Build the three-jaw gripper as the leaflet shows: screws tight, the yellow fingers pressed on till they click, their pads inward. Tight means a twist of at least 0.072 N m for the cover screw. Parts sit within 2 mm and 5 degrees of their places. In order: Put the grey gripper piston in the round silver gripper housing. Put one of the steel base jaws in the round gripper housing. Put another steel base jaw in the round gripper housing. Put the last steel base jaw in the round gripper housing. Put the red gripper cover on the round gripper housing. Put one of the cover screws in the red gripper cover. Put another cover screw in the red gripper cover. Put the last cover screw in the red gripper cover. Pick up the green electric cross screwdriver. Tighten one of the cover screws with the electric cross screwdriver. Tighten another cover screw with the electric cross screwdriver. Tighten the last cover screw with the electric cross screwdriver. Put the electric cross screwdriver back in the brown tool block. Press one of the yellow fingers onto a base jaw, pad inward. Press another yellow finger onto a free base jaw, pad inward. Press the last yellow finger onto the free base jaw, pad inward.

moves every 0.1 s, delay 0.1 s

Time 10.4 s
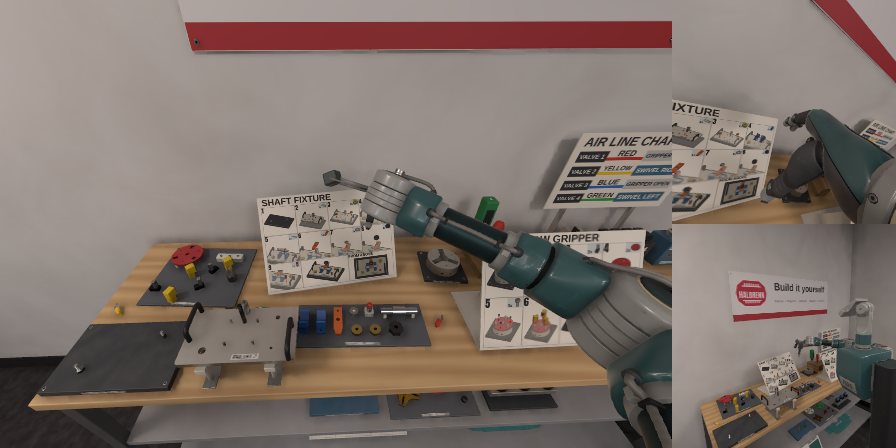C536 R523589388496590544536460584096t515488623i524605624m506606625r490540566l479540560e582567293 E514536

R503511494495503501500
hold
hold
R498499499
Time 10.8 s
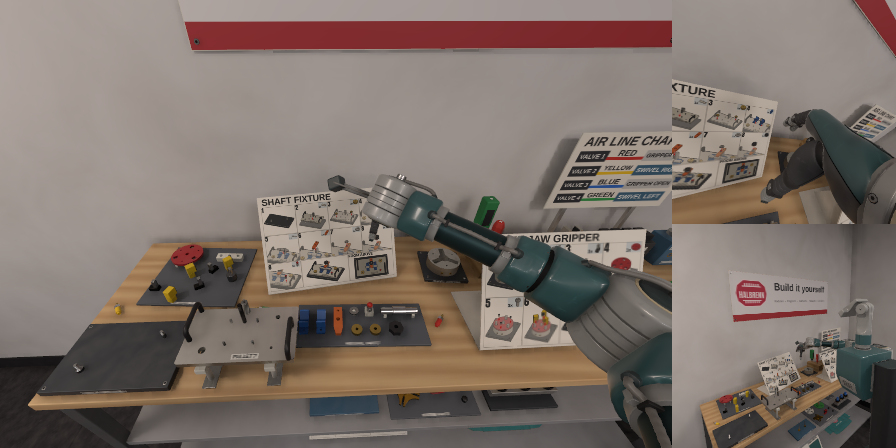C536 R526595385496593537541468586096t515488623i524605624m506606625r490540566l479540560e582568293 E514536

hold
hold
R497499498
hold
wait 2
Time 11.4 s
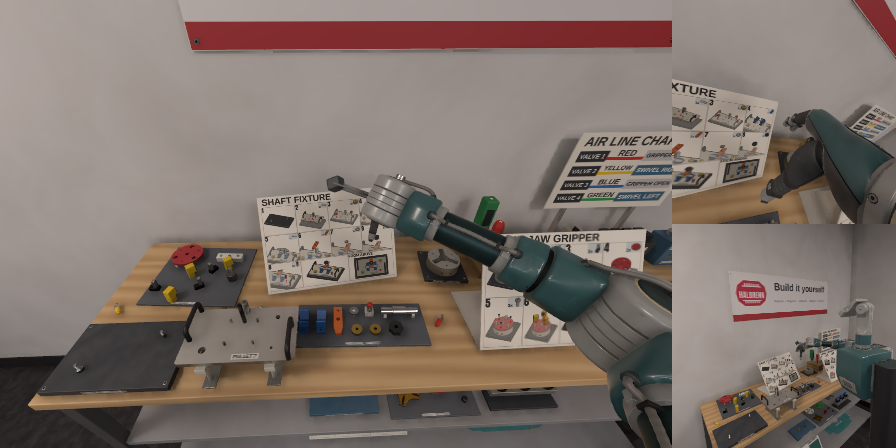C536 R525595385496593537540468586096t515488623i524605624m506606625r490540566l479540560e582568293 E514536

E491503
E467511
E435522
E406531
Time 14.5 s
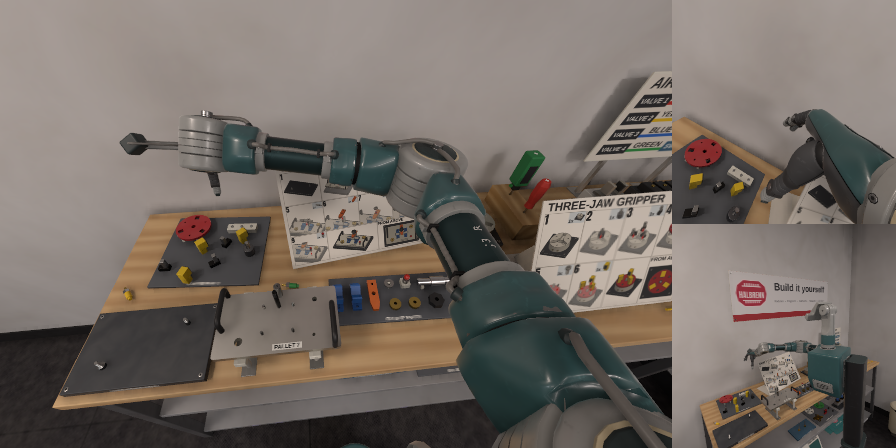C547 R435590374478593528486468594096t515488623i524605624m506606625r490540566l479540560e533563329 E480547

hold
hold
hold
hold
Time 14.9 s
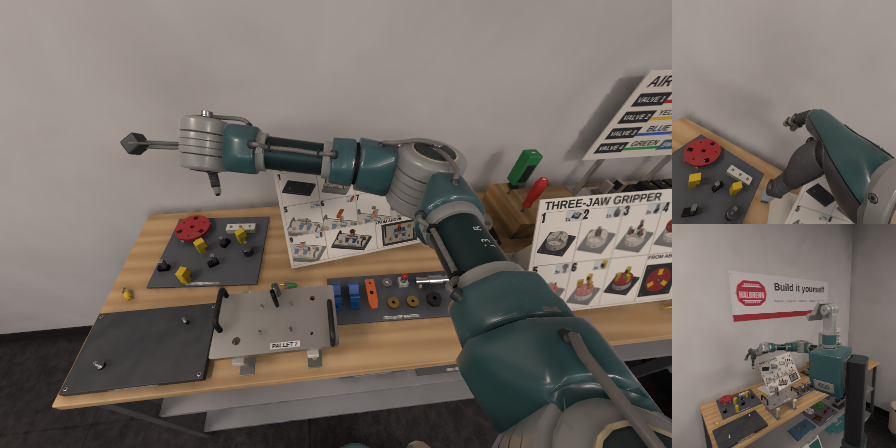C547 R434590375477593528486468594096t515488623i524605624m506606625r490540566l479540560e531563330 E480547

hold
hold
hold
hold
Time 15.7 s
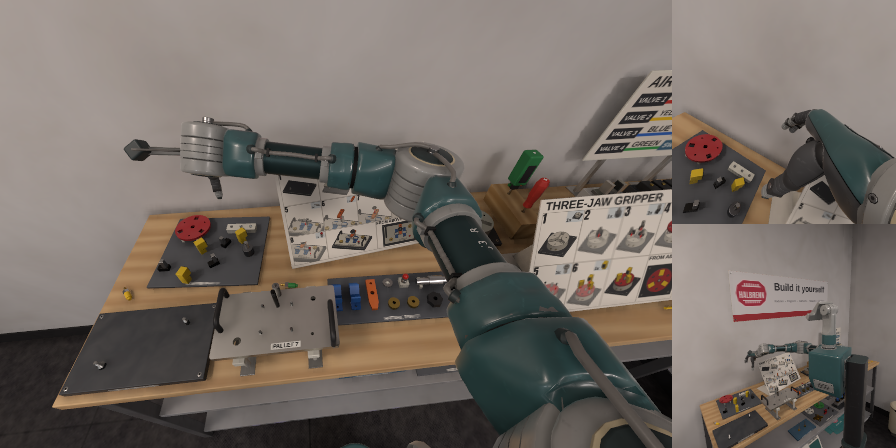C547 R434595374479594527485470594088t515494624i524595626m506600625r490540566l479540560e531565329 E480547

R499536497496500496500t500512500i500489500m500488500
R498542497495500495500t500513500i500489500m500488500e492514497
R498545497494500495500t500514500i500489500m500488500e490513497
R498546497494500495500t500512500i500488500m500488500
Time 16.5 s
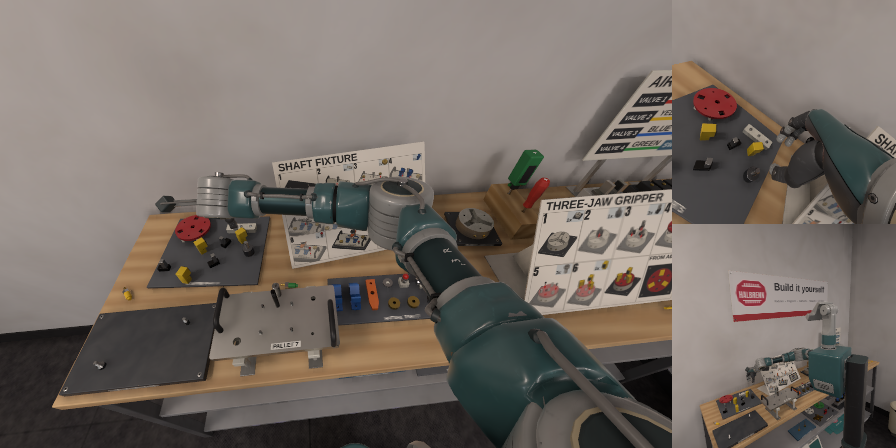C547 R434630373493599512482487598033t515522624i524570626m506570625r490540566l479540560e525578326 E480547

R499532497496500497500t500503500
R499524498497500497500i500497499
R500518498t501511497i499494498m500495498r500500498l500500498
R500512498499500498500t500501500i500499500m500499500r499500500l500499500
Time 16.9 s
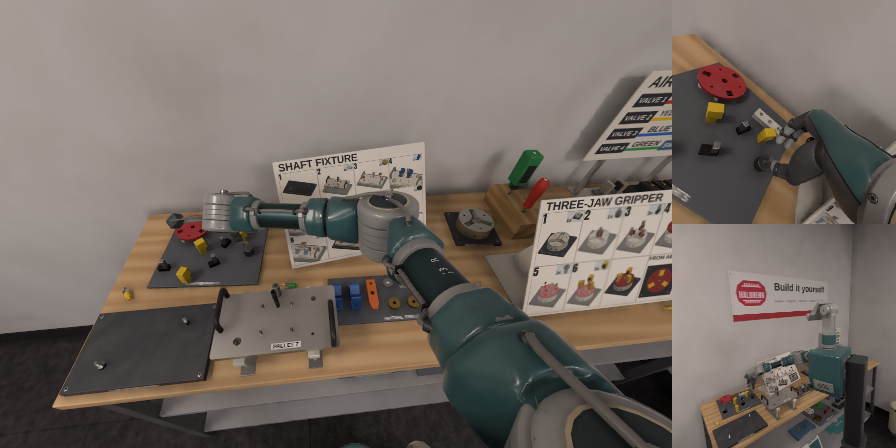C547 R434644372498600506482494598026t515526624i524565625m506567625r490540566l479540560e521583324 E480547

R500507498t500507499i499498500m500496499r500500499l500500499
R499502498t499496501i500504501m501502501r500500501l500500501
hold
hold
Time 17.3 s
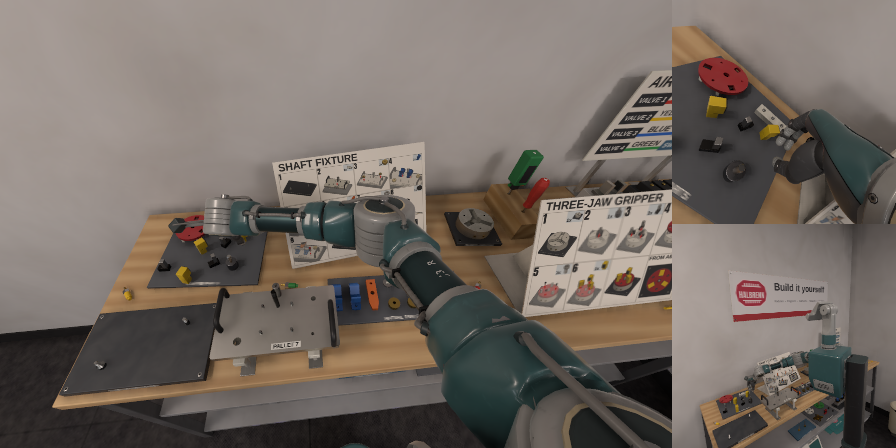C547 R434646372499600505482495598020t515530624i523565625m506565625r490540565l478539559e519584323 E480547

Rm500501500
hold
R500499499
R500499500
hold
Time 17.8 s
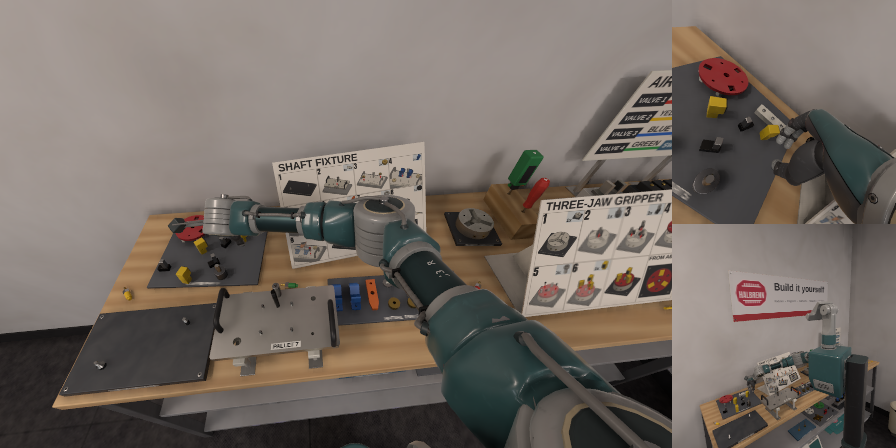C547 R434646372499600505482495598024t515527624i523567625m507566625r490540566l478539560e519584323 E480547

hold
hold
R499494497
R497489494500500501500
R493489488501500503500
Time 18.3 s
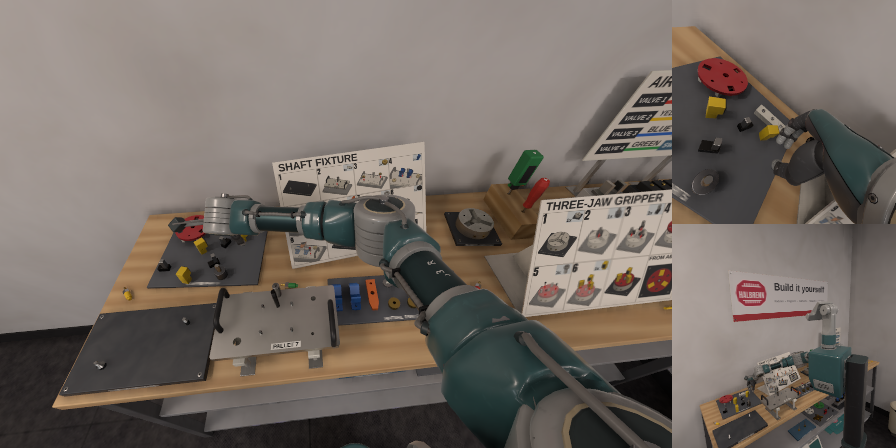C547 R434645372499600505482495598024t515527624i523567625m507566625r490540566l478539560e519584323 E480547

R488494481502500504500
R482498473502500503500e492502497
R479500469502500502500e486502496
R478500469500500499500
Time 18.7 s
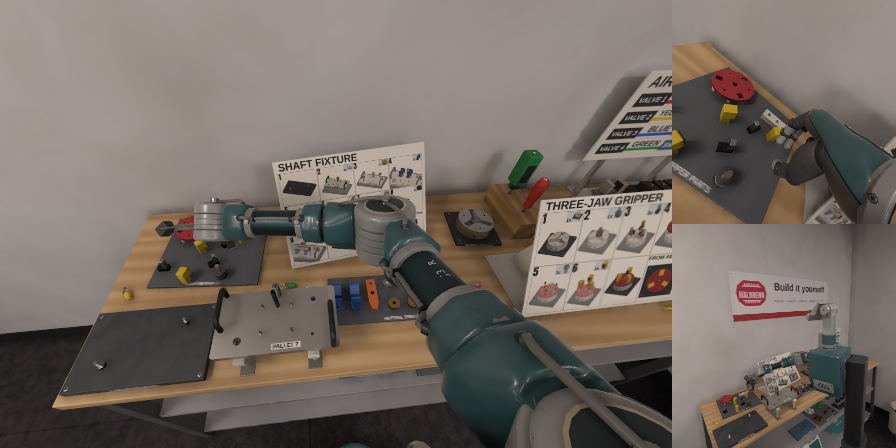C547 R429642365495600507482492598024t515527624i523567625m507566625r490540566l478539560e519584323 E480547

R479501471499500497500
R483503477499500496500
R489507484499500497500
R495510492
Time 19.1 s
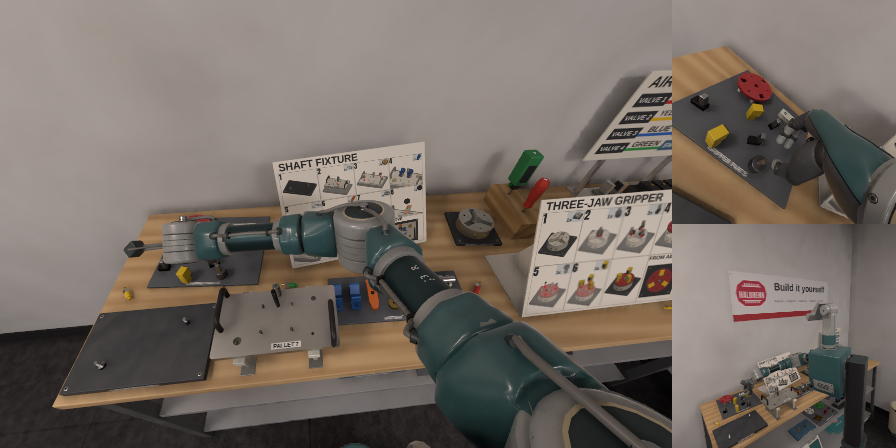C547 R421643353498600507482493598024t515527624i523567625m507566625r490540566l478539560e509586320 E480547

R499510497
hold
hold
hold
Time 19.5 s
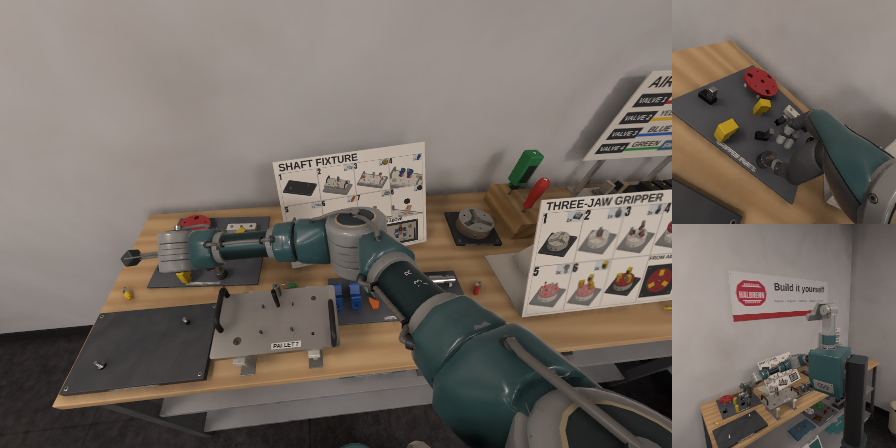C547 R420647352498600506482494598024t515527624i523567625m507566625r490540566l478539560e509587319 E480547

R500505499
R500511499
R500513499500500499500
R500511499
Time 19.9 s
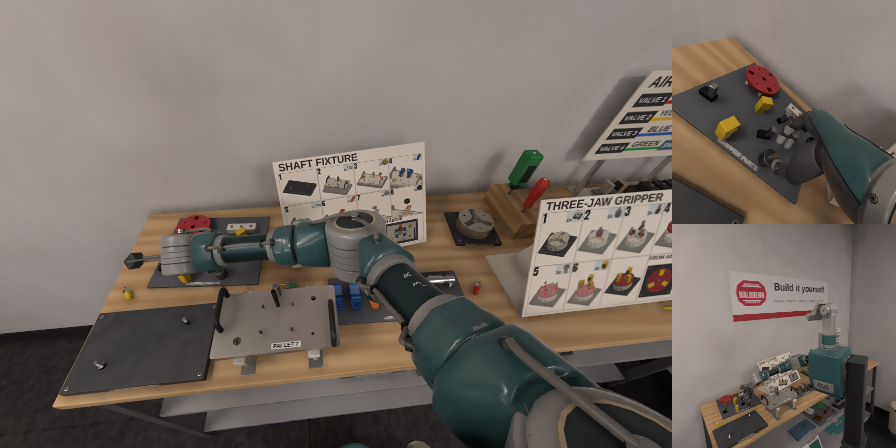C547 R420650352499600506482494598024t515527624i523567625m507566625r490540566l478539560e508588318 E480547

R500509499
R501508499
R501506499
R500504499
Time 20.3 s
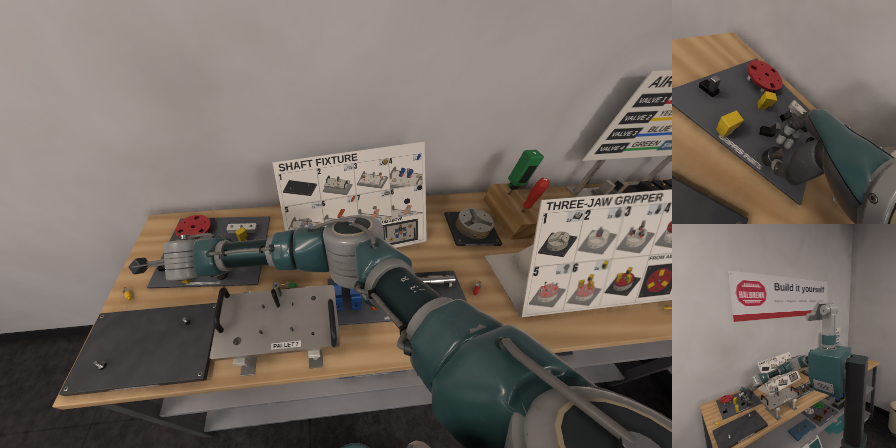C547 R420654352499600506482494598024t515527624i523567625m507566625r490540566l478539560e508590317 E480547

hold
hold
Rt500502500i500497500m500498500
Rt500504500i500495500m500495500
hold
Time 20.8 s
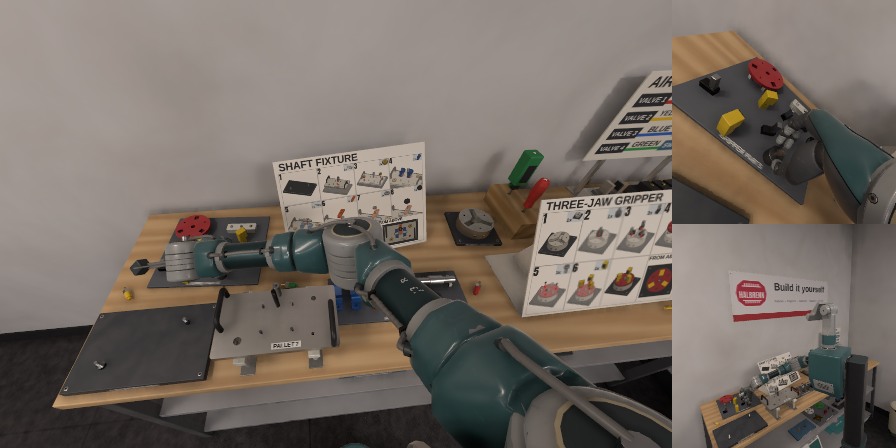C547 R420654352499600506482494598023t515528624i523565625m506566625r490540566l478539560e507591317 E480547

Rt500504500i500495500m500495500
Rt500503500i500495500m500495500
Rt500503500i500495500m500495500
Rt500503500i500495500m500495500
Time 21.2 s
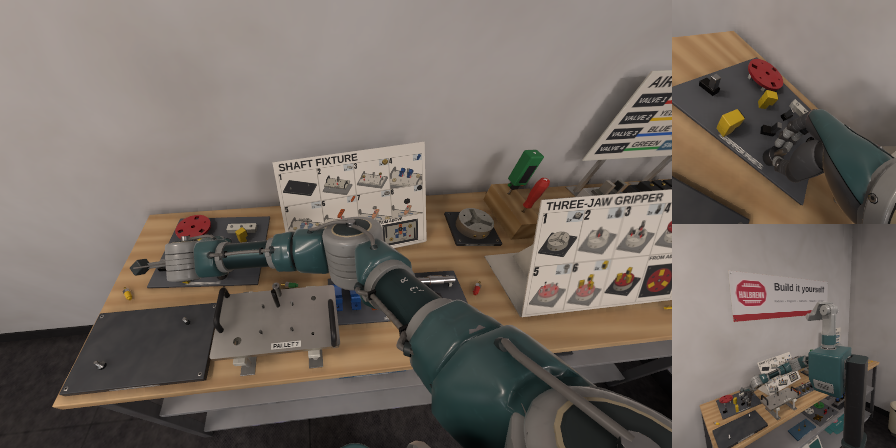C547 R420654352499600506482494598012t515532624i523559626m507559625r490540566l478539560e508591317 E480547

Rt500503500i500495500m500495500
Rt500503500i500494500m500495500
Rt500501500i500498500m500499500
Rt501505498i500498498m499498498r500500499l501500499
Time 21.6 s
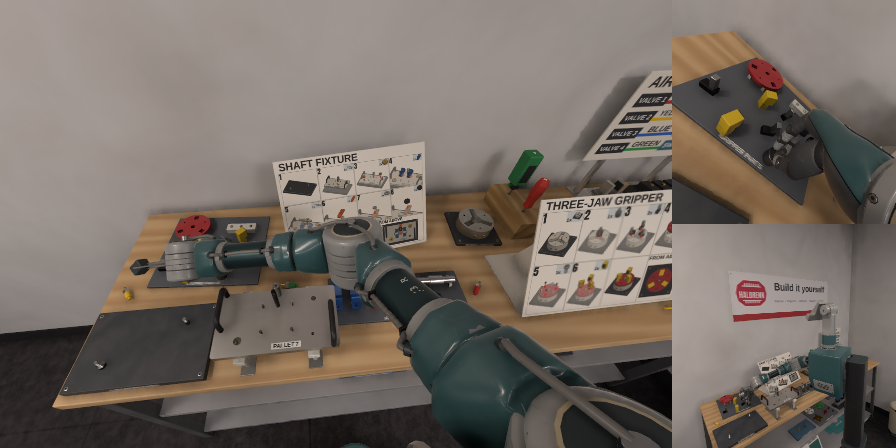C547 R420654352499600506482494598006t515534624i524554626m507555626r490540566l478539560e508591317 E480547

Rt501510497i499497498m499497497r500500497l501500497
Rm499496498
Rt500506498i499498499m500497499r500500497
R500498499t500505499i499497499r500500497l500500498
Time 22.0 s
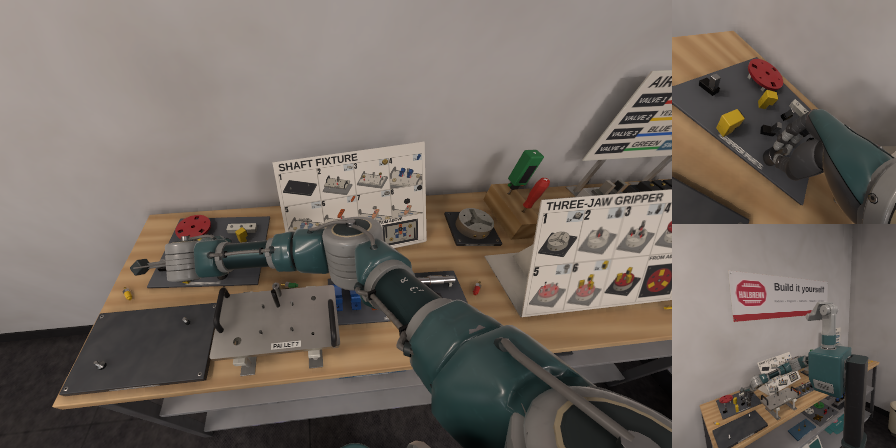C547 R420654352499600506482494598004t515536624i524554625m506555625r490540563l479539557e508591317 E480547

R500497499l500500498e499495502
R500495499r500500497l500500498
R500493499l501501498
R500491498
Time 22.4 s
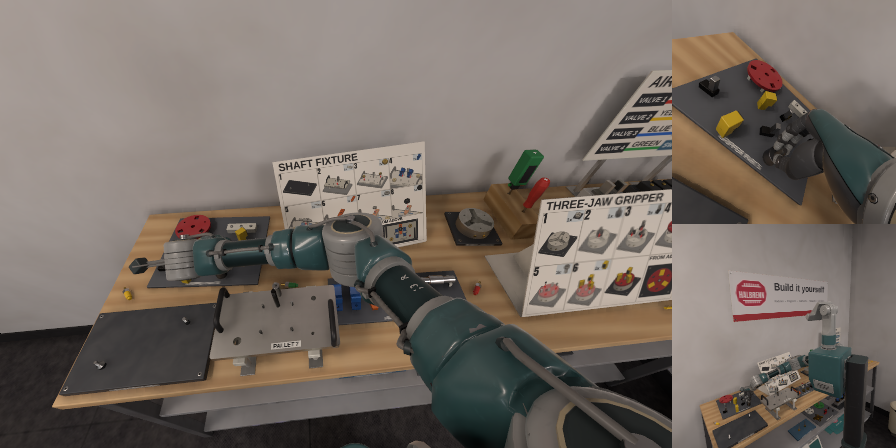C547 R420653352499600506482494598004t515535624i524554625m506555625r490540560l479540555e508589318 E480547

R500486499r500501498l500501498
R500483499
R500482499
R500483498t500507498m500496498r499501499l500501499
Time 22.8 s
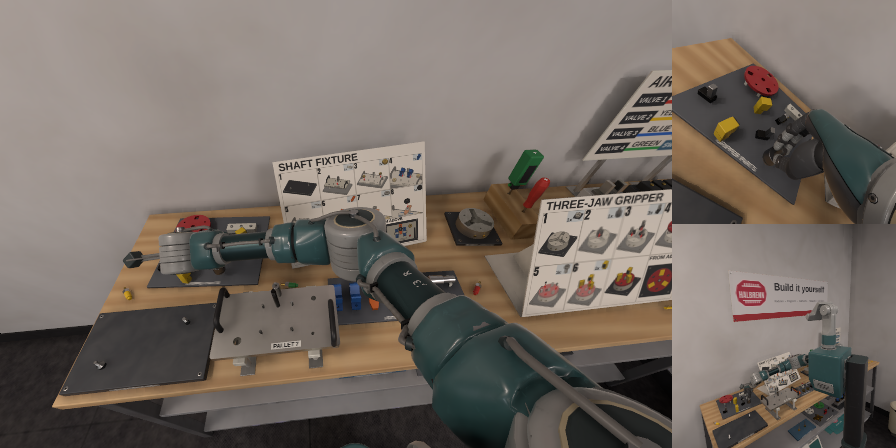C547 R420647352499600506482494598004t515535624i524554625m506555625r490540558l479541553e508587319 E480547

R499485498t500508497i499496498l500501499
R500488499t500509497m500495498r500501499
R500493499r500501499l500500499
Ri499496499
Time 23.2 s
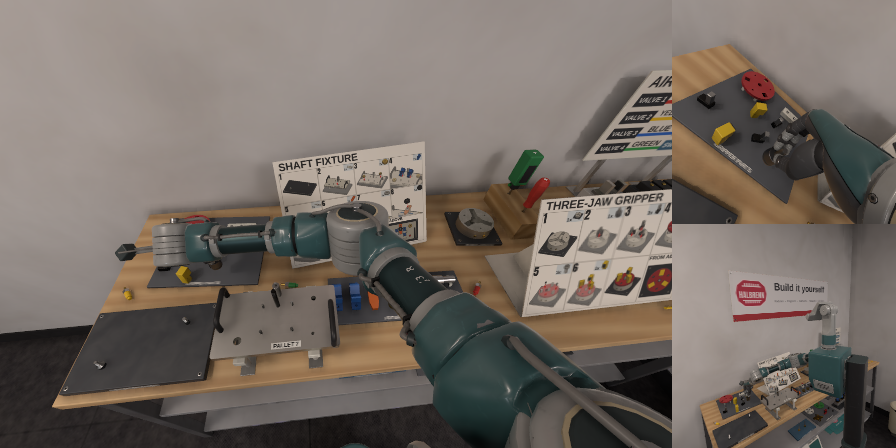C547 R420642352499600506482494598004t515536624i523554625m506555625r490541557l478542552e509585320 E480547

Rr500501499
hold
R500498498
R500491498
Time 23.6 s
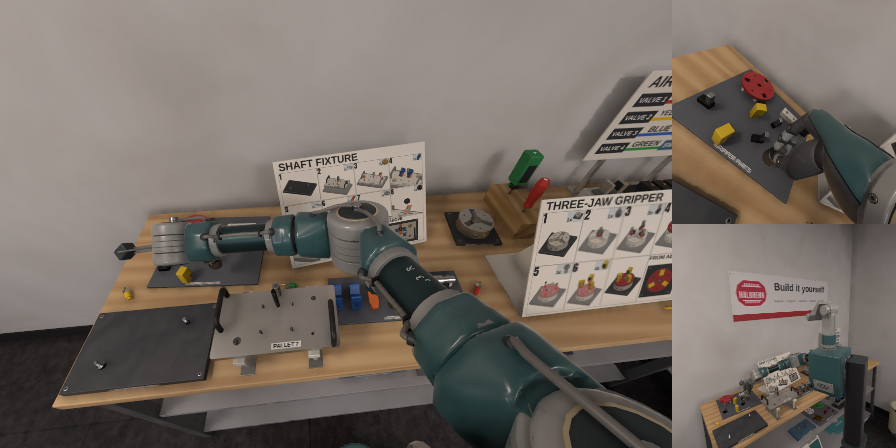C547 R420641352499600506482494598004t515536624i523554625m506555625r490542556l478542551e509585320 E480547

R500482499
R503475500e503486506
R508470501501501501500e509484508
R522470504503504503500e523488511
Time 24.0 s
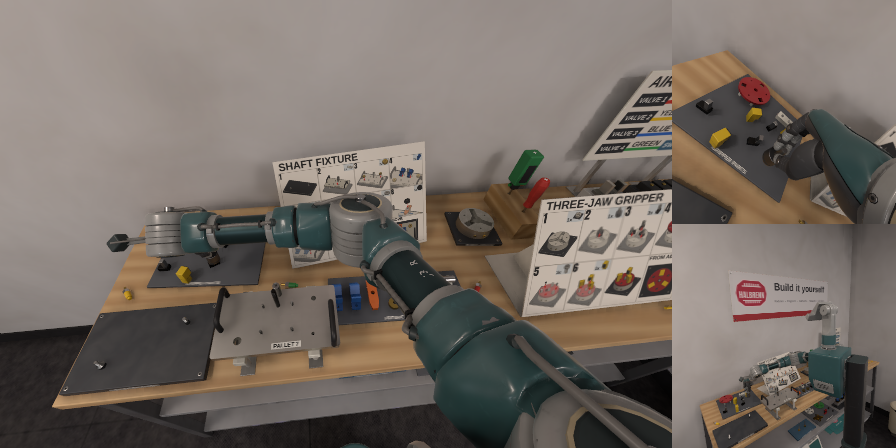C547 R421634352499600506482493598004t515536624i523554625m506555625r490542556l478542551e510582321 E480547

R536473506505507505500e536493512
R546478508505509506500e544497511
R549480509506509507500e546497508
R549482509506509507500e547498505
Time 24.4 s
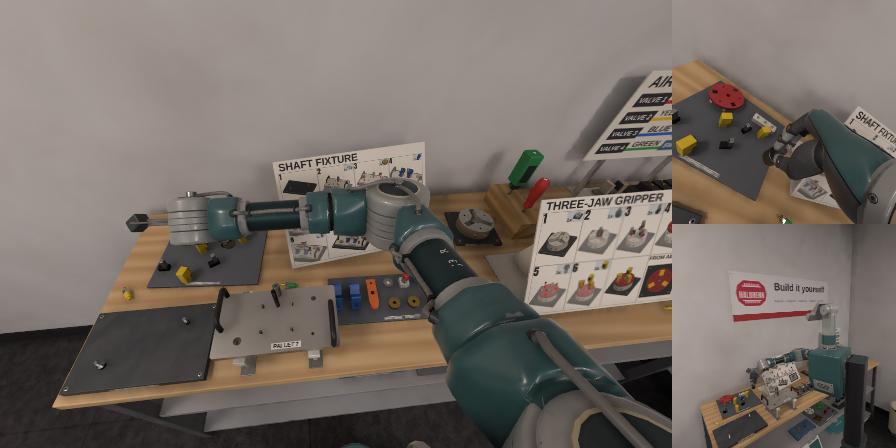C547 R436623356492599514493486599004t515536624i523554625m506555625r490542556l478542551e523578326 E480547

R548482509506509506500e545498502
R547483509506510506500e544498500
R547484509506510506500e544496498
R548486509505510505500e543497495
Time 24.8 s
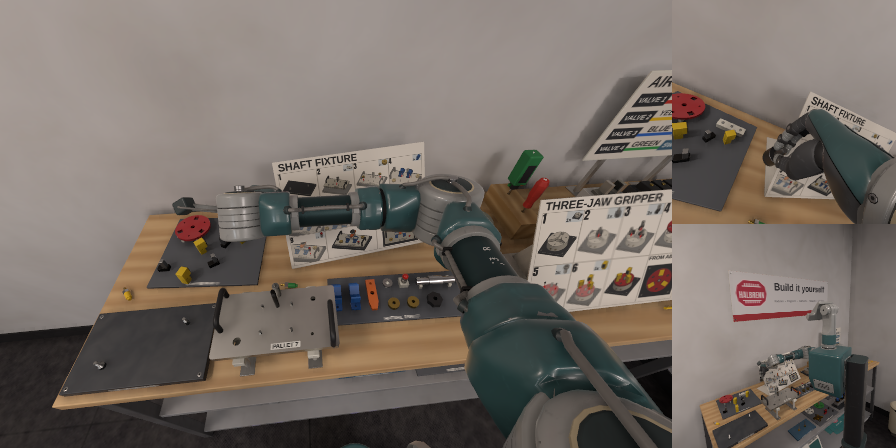C547 R456616360485596524508477597003t515536624i523554625m506555625r490542556l478542551e543577327 E480547

R549488510504510503500e542496493
R549494510502510502500e539496491
R549497510501510500500e537496490
R549499510500510499500e536497488
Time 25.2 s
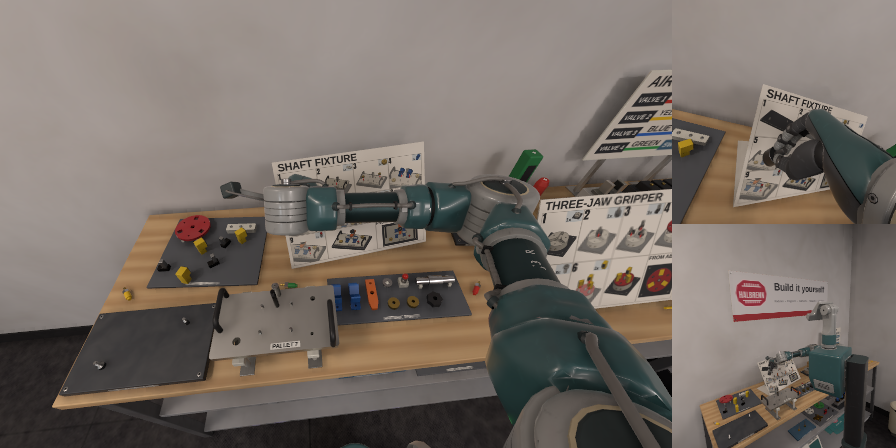C547 R477612366484594531523473593003t515536624i523554625m506555625r490542556l478542551e560575325 E480547

R549499511500510499500e534495487
R549499511500510500500e534495485
R549500510500510499500e531494485
R549500510500510499500e530493484
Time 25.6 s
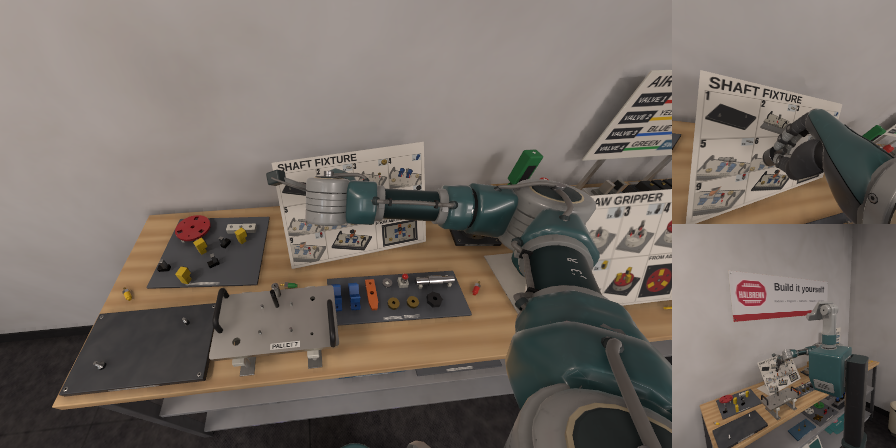C547 R499612371489594533537473589003t515536624i523554625m506555625r490542556l478542551e575574319 E480547

R549499511500510499500e529493483
R549499511500511500500t499508498r500501499e528493482
R549498510501511500500e525493482
R550498510501510499500e524494481
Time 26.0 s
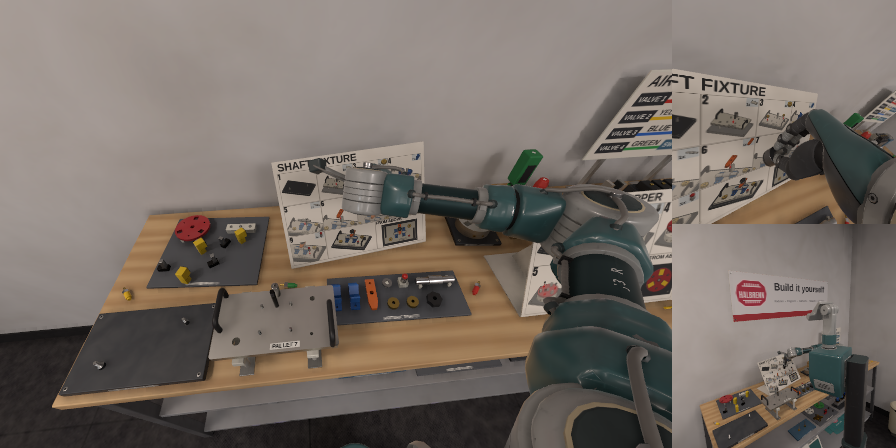C547 R520612376495594534550473583004t515536624i523554625m506555625r490543556l478542551e587571312 E480547

R550499511500510499500e523493481
R549500511500510499500e521492482
R549499510500510500500
R549499510500511500500
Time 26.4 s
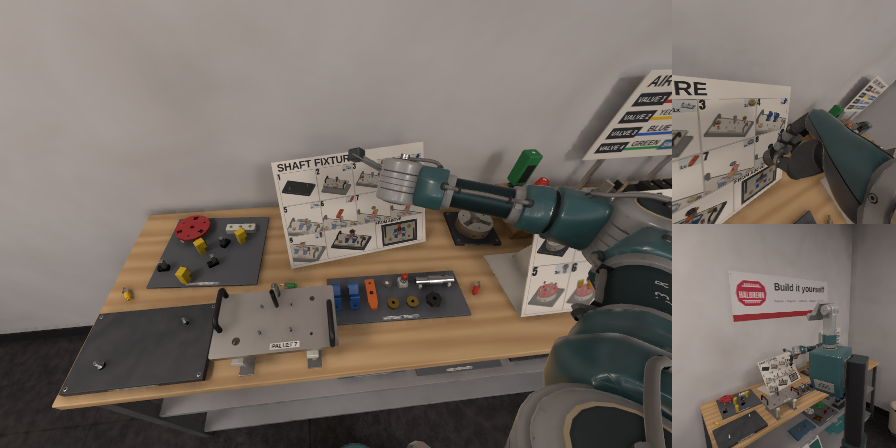C547 R544612382501594534562472573004t515536624i523554625m506555625r490543556l478542551e598567302 E480547

R549500511500511499500
R548504511498510500500
R548507511496510501500
R548511511494510501500
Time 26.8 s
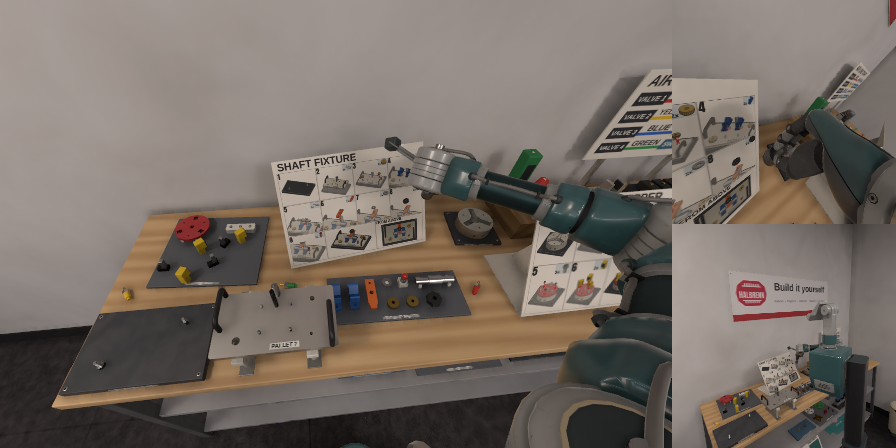C547 R562613386505595532572474565004t515536624i523554625m506555625r490543556l478542551e602565298 E480547

R547514511492509501500
R547515511492509501500e500499500
R547515511492510502500e497499504
R546515511492510502500e494501508
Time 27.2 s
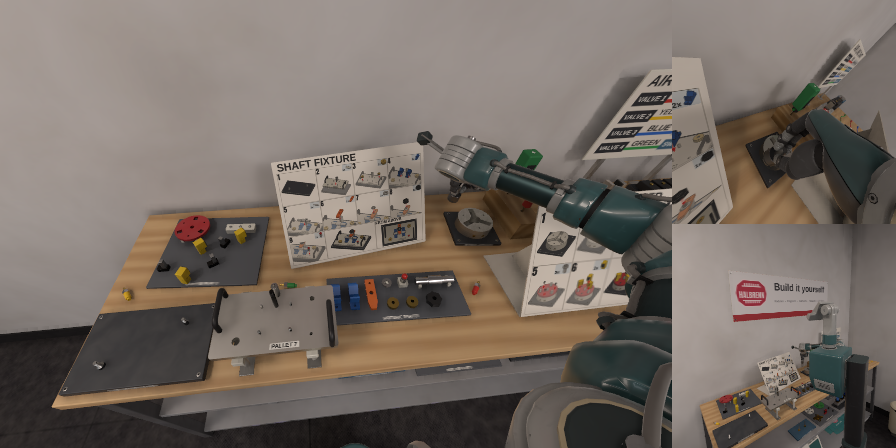C547 R583620391507598520580483557004t515536624i523554625m506555625r490543556l478542551e603565296 E480547

R546516511491510502500
R545519511492509501500
R541522510493508501500
R527525506495505501500
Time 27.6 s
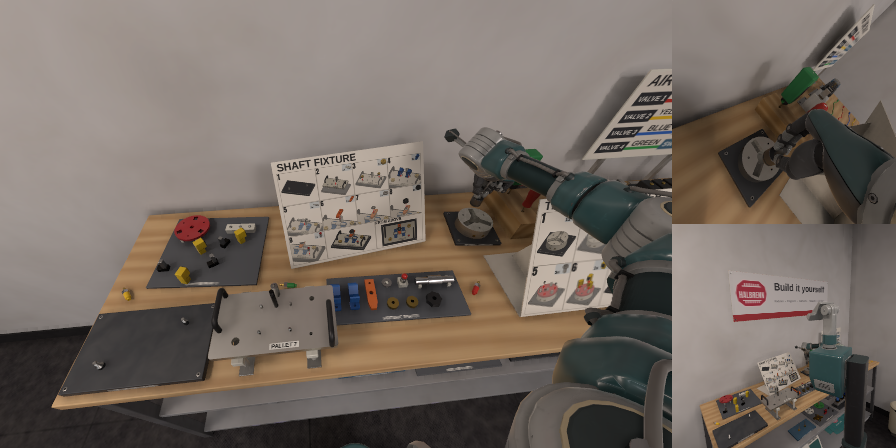C547 R602628396506600506588492547004t515536624i523554625m506555625r490543556l478542551e600566300 E480547

R512526502498503500500
R503523499
R500517498
R499512498
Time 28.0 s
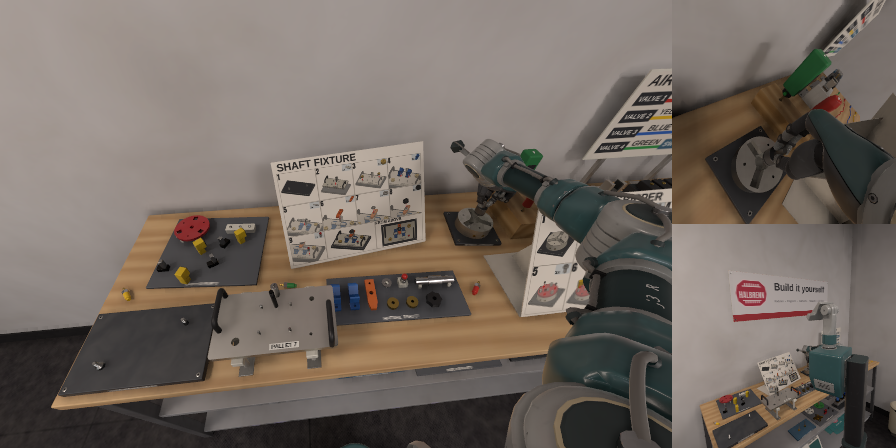C547 R608639397505600502590494543004t515536624i523554625m506555625r490543556l478542551e596571304 E480547

R498509498
R498505498
hold
hold
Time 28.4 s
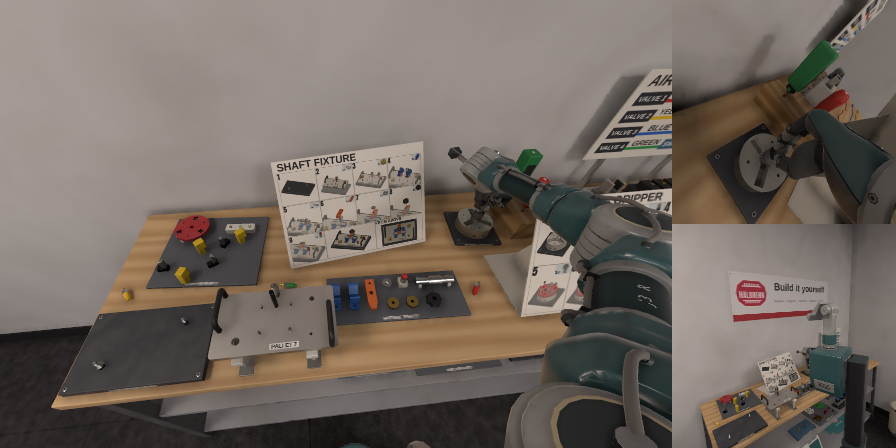C547 R608643397505600502590494543004t515536624i523554625m506555625r490543556l478542551e595572304 E480547

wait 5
R499498498
Rt501509497i499497499
hold
hold
R499501499
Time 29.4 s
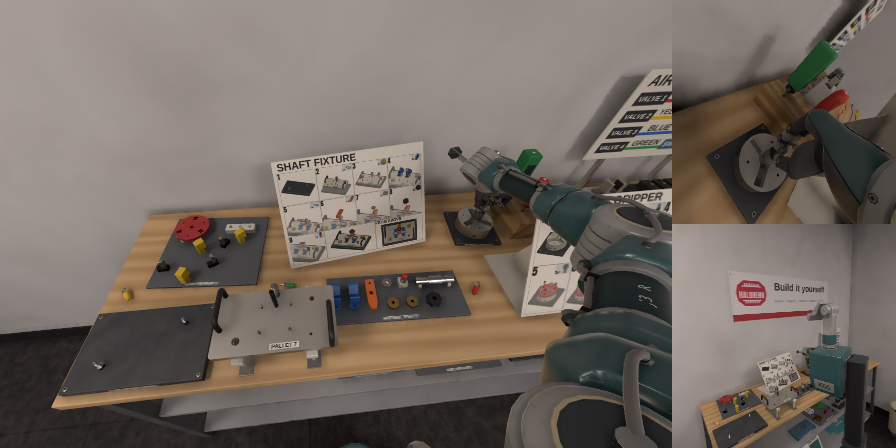C547 R608642397505600502590494543003t515536624i523555625m506555625r490543556l478542551e595572304 E480547

R499503499
R499504499
R499503498500500501500
R499502498
